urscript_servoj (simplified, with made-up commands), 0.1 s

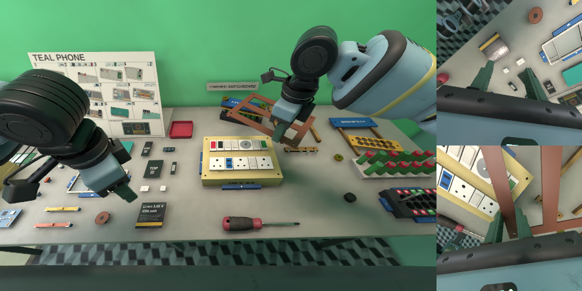R joints 117 37 -77 102 91 -102 14, 508 -171 133, 0 0 -100, 77 -64 0, 23. L joints 130 55 -90 137 100 -92 -145, 356 209 125, 0 1 -100, 73 68 0, 55. Torso joints 371. Base. Head 0 50. Camera 204 0 448, 64 0 -77, 0 -100 0
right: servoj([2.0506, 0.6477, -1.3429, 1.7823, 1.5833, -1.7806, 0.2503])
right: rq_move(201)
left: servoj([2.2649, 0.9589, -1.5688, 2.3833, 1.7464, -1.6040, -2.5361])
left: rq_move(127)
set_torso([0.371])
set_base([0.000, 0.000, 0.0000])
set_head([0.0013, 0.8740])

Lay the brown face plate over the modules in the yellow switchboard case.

right: servoj([2.0454, 0.6463, -1.3376, 1.9000, 1.6046, -1.7809, 0.1354])
right: rq_move(255)
left: servoj([2.2637, 0.9590, -1.5698, 2.3841, 1.7447, -1.6033, -2.5357])
set_base([0.000, 0.000, -0.0001])
set_head([0.0026, 0.8732])
